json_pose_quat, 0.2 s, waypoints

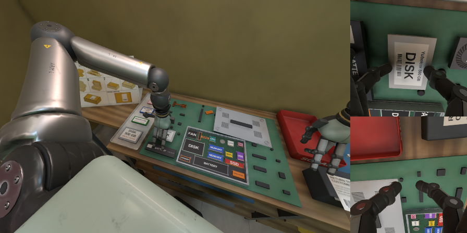R 577 -294 136, 0 0 -100, -98 -20 0, 21, tips 0 -20 145, 23 102 129, 0 19 147, -23 102 129. L 396 262 39, 0 0 -100, 98 21 0, 49, tips 0 33 145, 23 -85 142, 0 -33 147, -23 -86 141. Base. Head 30 48. Camera 123 40 551, 58 34 -74, 50 -86 0
{"right": {"position": [0.577, -0.294, 0.136], "rotation": [0.001, -0.776, 0.631, -0.002], "gripper": 0.021, "thumb": [0.000, -0.020, 0.145], "index": [0.023, 0.102, 0.129], "middle": [0.000, 0.019, 0.147], "ring": [-0.023, 0.102, 0.129]}, "left": {"position": [0.396, 0.262, 0.039], "rotation": [0.001, 0.627, 0.779, 0.001], "gripper": 0.049, "thumb": [0.000, 0.033, 0.145], "index": [0.023, -0.085, 0.142], "middle": [0.000, -0.033, 0.147], "ring": [-0.023, -0.086, 0.141]}, "base": [0.000, 0.000, 0.000], "head": [0.528, 0.833]}

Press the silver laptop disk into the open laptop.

{"right": {"position": [0.577, -0.293, 0.136], "index": [0.023, 0.103, 0.129], "ring": [-0.023, 0.102, 0.130]}, "left": {"position": [0.396, 0.262, 0.042], "rotation": [0.000, 0.626, 0.780, 0.000], "gripper": 0.034, "thumb": [0.000, 0.028, 0.144], "middle": [0.000, -0.025, 0.145]}}
